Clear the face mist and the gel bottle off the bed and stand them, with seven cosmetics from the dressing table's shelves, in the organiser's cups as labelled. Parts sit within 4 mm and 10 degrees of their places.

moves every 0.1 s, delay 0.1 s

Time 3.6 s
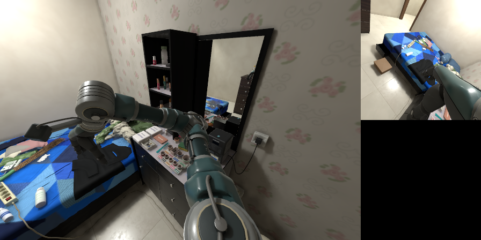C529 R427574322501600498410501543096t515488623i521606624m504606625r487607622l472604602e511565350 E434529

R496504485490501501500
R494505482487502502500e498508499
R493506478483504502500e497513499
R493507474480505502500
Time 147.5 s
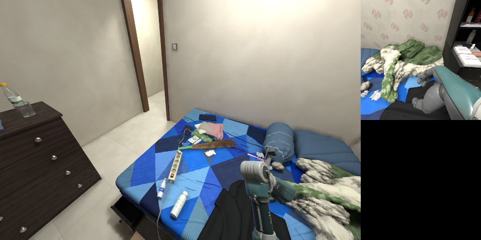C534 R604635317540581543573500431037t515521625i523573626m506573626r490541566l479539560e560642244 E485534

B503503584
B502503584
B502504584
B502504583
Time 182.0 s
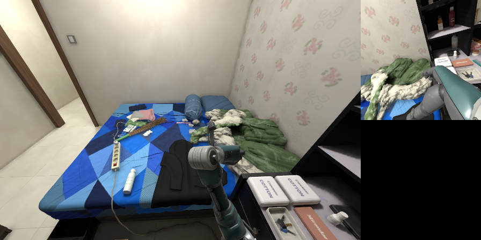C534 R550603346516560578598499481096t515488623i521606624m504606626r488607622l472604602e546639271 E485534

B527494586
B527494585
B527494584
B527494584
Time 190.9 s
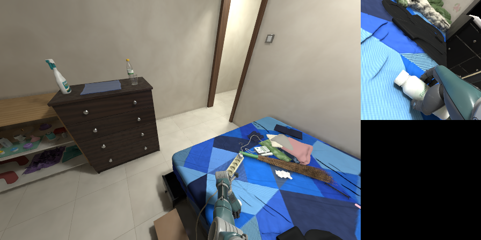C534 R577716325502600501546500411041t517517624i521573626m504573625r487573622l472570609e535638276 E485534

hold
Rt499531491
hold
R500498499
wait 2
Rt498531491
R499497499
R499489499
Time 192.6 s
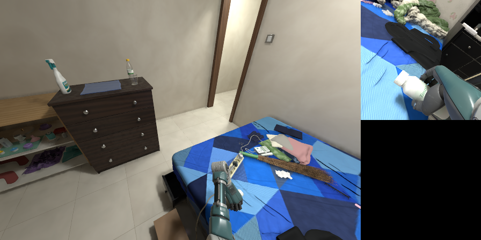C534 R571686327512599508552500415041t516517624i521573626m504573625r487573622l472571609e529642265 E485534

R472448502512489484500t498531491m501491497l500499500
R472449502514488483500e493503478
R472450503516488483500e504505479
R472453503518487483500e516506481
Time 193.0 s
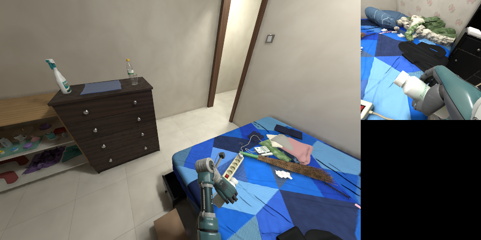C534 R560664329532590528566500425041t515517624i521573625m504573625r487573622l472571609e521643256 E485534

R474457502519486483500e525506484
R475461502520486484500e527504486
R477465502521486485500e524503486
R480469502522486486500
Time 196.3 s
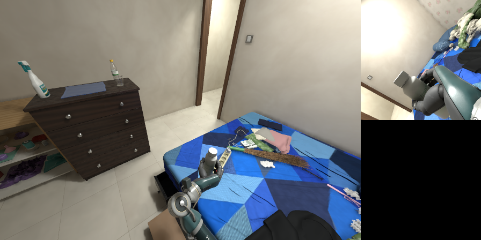C534 R533618337522502598598500478041t515517624i521573625m504573625r488573622l472571610e552644243 E485534

B487507452
B486508448
B485508444
B485509440
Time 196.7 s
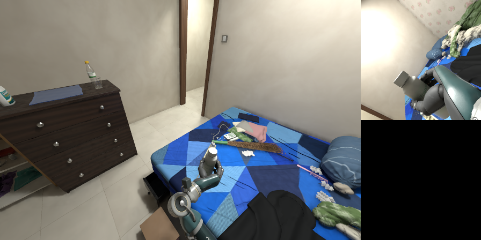C534 R533618337522502598598500478041t515517624i521573625m504573625r488573622l472571610e552644243 E485534

B484509437
B483510433
B482510430
B481511427
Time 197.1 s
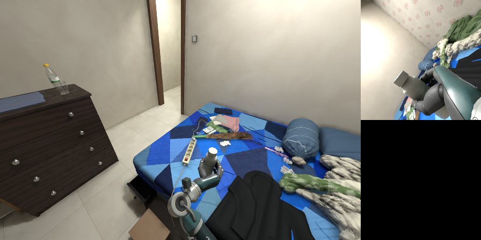C534 R533618337522502598598500478041t515517624i521573625m504573625r488573622l472571610e552644243 E485534

B480511425
B480512422
B480512420
B479512418
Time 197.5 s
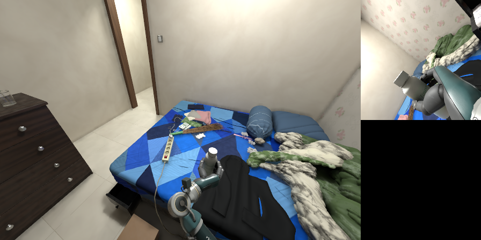C534 R533618337522502598598500478041t515517624i521573625m504573625r488573622l472571610e552644240 E485534

B479512417
B478513416
B478513415
B478513414
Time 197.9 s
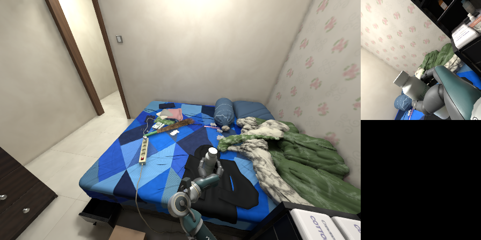C534 R533618337522502598598500478041t515517624i521573625m504573625r488573622l472571610e552644243 E485534

B478513413
B478513413
Rt501532492l500498499 B478513414
B478513415
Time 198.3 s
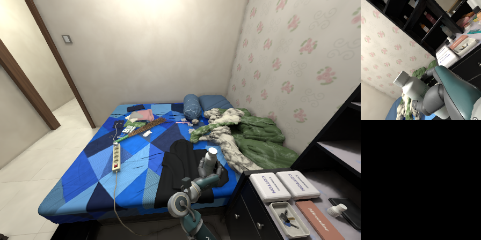C534 R533618337522502598598500478041t515517624i521573625m504573625r488573622l472571610e552644243 E485534

B478513416
B479513417
B479513418
B479512420
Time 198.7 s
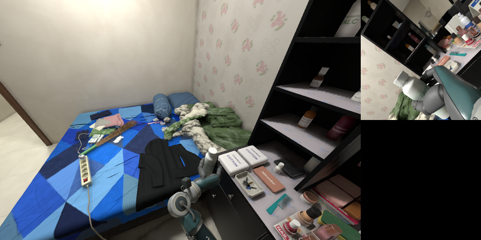C534 R533618338522502598598500478041t515517624i521573625m504573625r488573622l472571609e552644243 E485534

B480511422
B481511425
B481511427
B482511430
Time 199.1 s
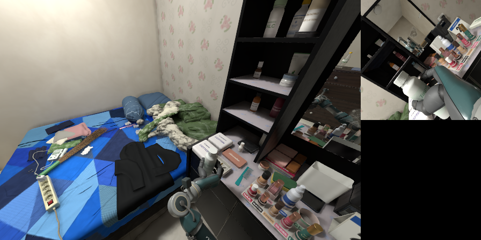C534 R533618338522502598598500478041t515517624i521573625m504573625r488573622l472571609e552644243 E485534

B483510433
B484509436
B484509440
B485508444
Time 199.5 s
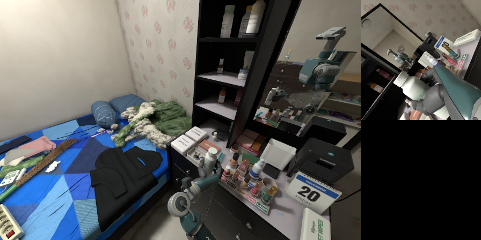C534 R533618338522502598598500478041t515517624i521573625m504573625r488573622l472571609e552644243 E485534

B486507448
R499499499 B488507451
B489507456
B490506461
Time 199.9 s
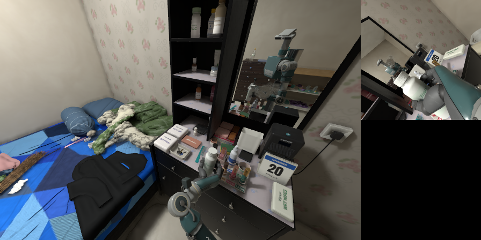C534 R533618338522502598598500478041t515517624i521573625m504573625r488573622l472571609e552644243 E485534

B491504465
Rt500532492r500496499l501498500 B492504470
B493503475
B494503480
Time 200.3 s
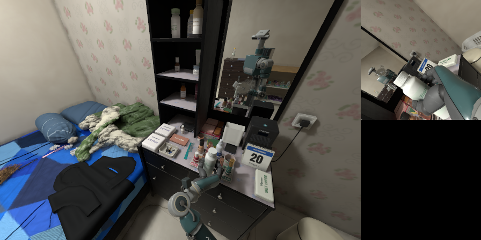C534 R533618338522502598598501478041t515517624i521573625m504573625r488573622l472571609e552644243 E485534

B496502484
B497501490
B499501495
hold
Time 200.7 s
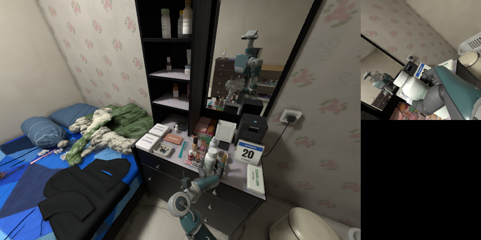C534 R533618338522502598598500478041t514517624i521572625m504573625r487573622l472571609e552644243 E485534

hold
hold
hold
R504493503500497500500
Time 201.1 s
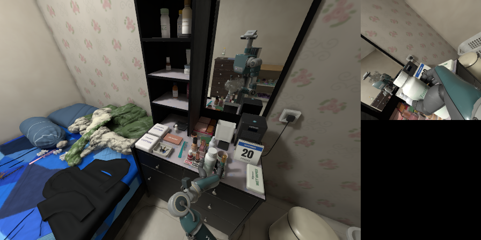C534 R533618337522502598598500478041t514517624i521572625m504573625r487573622l472571609e552644243 E485534

R510487509500494500500
R518477515501487500500
R522469518501480499500
R524466519501475499500e567473503
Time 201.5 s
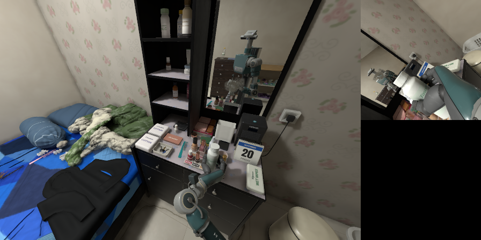C534 R538612342512501599599501488041t514517624i521572625m504573625r487573622l472571609e560643244 E485534

R524469519501473499500
R524474521501472499500e567458491
R523481523501472499500e554459482
R524492526502472499500e541463479
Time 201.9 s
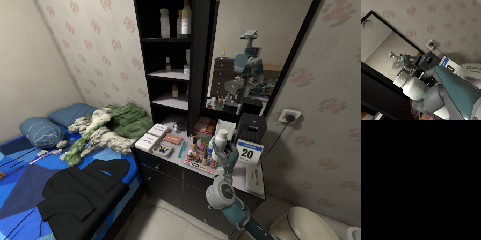C534 R546600351473500596596500527041t514517624i521572625m504573625r487573622l472571609e588628243 E485534

R527503529502473499500e528472483
R528518530501476500500e510489490
R526531528501480500500e496504498
R521539522501486500500i500483495l499498500e487514503
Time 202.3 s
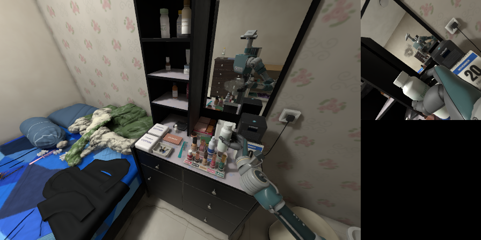C534 R556601363438499578578498562041t514517624i521572625m504573625r487573622l472571609e599618237 E485534

R515539515501492500500e484516505
R508532508500496500500e486513504
R503522503
R501511500500500500500
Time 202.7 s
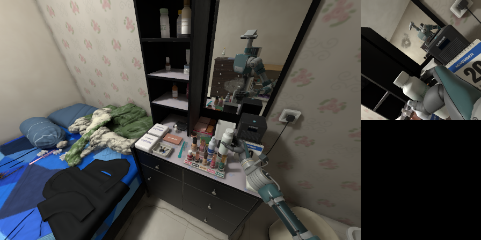C534 R562617370426498568568497574041t514517624i521572625m504573625r487573622l471571609e593623238 E485534

hold
hold
hold
R499499499
R498500499500500499500
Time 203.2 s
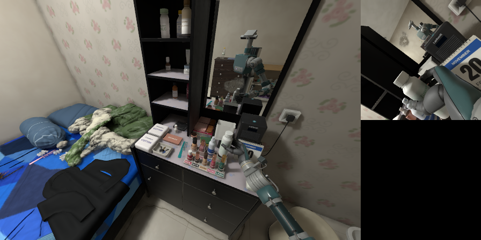C534 R563620370426497568568497574041t514517624i521572625m504573625r487573622l471571609e592625238 E485534

R498501498
R499503498
R500505499
R500505499t502532492l501498500
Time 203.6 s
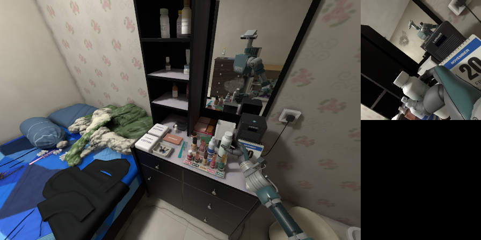C534 R563622370426498568568497574041t514517624i521572625m504573625r487573622l471571609e591625238 E485534

R499504499
R499504499
R499504499
R500504499
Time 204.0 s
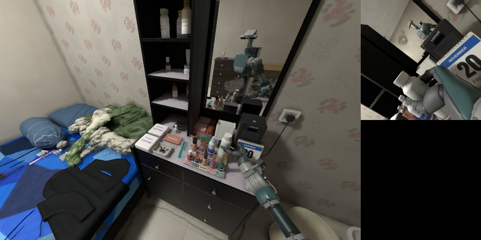C534 R563624370426498568568497574041t514517624i521572625m504573625r487573622l472571609e590627238 E485534

R500504499
R499505499
R499505499
R499504499
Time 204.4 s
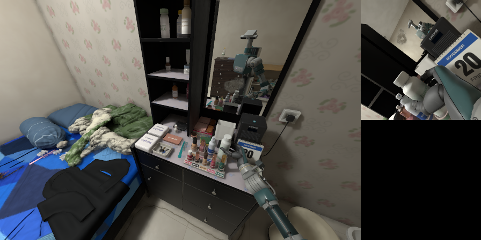C534 R563627370426498568568497574041t514517624i521572625m504573625r487573622l472571609e588628238 E485534

R500504499
R499504499
R499505499
R499505499
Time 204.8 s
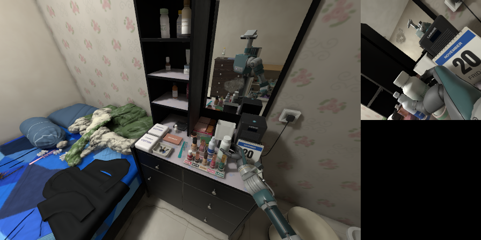C534 R563629370426498567567497574041t515517624i521572625m504573625r487573622l472571609e587629238 E485534

R500505499
R500504499
R500505498
R499498499
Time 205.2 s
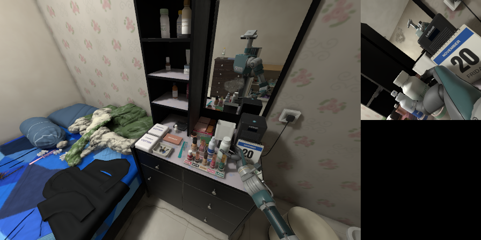C534 R563631370426498567567496574041t516517624i521573625m504573625r488573622l472571609e586630238 E485534

R500498499
hold
hold
hold
hold
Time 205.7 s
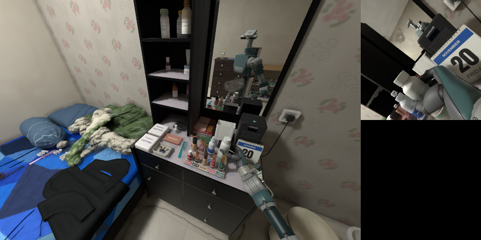C534 R563631370426498568568497574041t516517624i521573625m504573625r488573622l472571609e586630238 E485534

Rt499519496i500489498m500495498r501497500l500499500
R499499498t500503500i500498500m500499500r500499500l500499500
Rt500499500i500501500m500501500r500501500l500501500
Rt500499500i500502500m500502500r500502500l500502500
Rt500499500i500502500m500502500r500503500l500503500
Rt500499500i500502500m500503500r500503500l500503500
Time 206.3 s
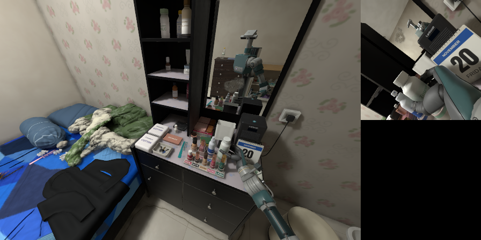C534 R563631370426498568568497574046t515514624i521575625m504575625r488575622l472572609e586630238 E485534

Rt500495500i500507500m500507500r500507500l500510500
Rt500492500i500511500m500511500r500511500l501512501
Rt500494500i500509500l500513500
Rt500497500
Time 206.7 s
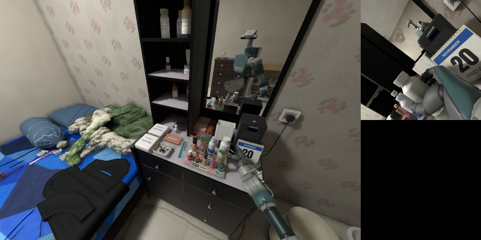C534 R563631370426498568568497574061t515508625i521584626m504583625r488584622l472584610e586630238 E485534

hold
Rt500501500
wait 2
R505496494
R512492488
R518487483
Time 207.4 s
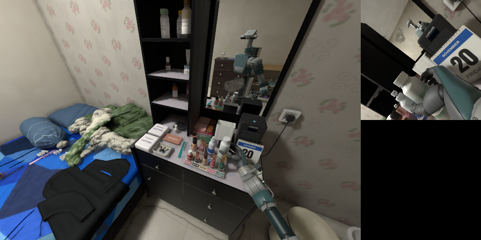C534 R564630369426498568568497574064t515507625i521586625m504586625r488587622l472589609e587629237 E485534

R520484480
R521481479
R521480480
R521479480
